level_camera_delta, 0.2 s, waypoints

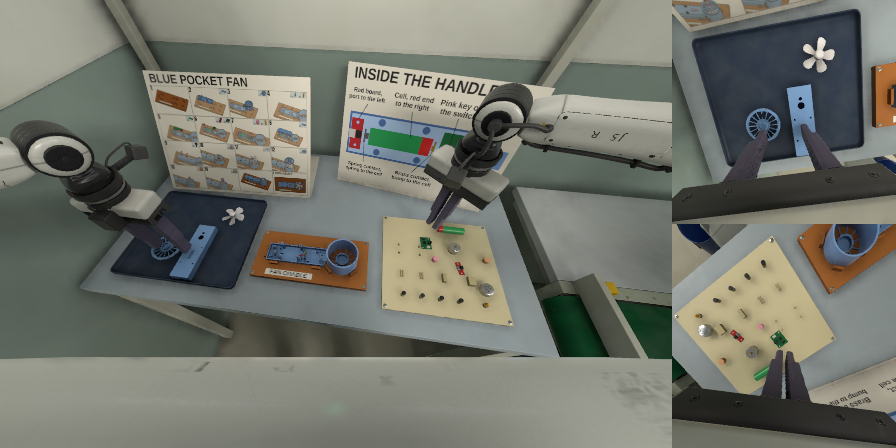R 234 428 309, 0 100 0, -63 0 78, 6. L -383 450 258, 0 100 0, 99 0 -15, 62. Base. Head 0 55. Camera 495, 0 82 57, 100 0 0

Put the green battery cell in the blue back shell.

R526505506500539499502 L500500500 B500500500
